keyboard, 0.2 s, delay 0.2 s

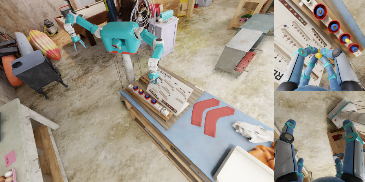R -739 613 1201, 1 100 -2, 94 -1 -34, 126, tips 0 -73 123, 72 0 123, 0 72 123, -72 0 123. L 46 758 686, -1 100 0, -76 -1 -65, 12, tips 0 12 123, 14 0 123, 0 -13 123, -12 0 123. Base. Camera 1849, -11 78 62, 99 14 0

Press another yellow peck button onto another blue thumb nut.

L> a25 f32 s12 x12
